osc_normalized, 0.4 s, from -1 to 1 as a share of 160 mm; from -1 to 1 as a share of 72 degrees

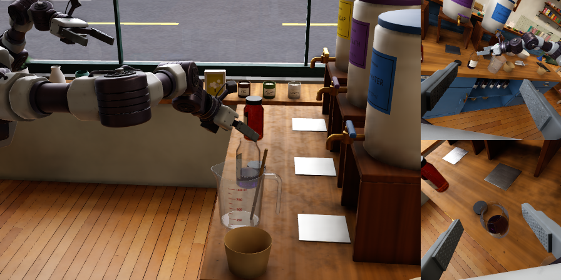R 620 -396 174, 76 4 -64, 6 -100 0, 98. L 442 42 374, 31 -92 -24, -92 -36 18, 104. Camera -244 -1384 719, 56 73 -40, 79 -62 -2

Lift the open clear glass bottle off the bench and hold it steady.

[0.026, 0.005, -0.059, 0.000, 0.000, 0.000, -0.88, 0.000, 0.000, 0.000, 0.000, 0.000, 0.000, -1.00]
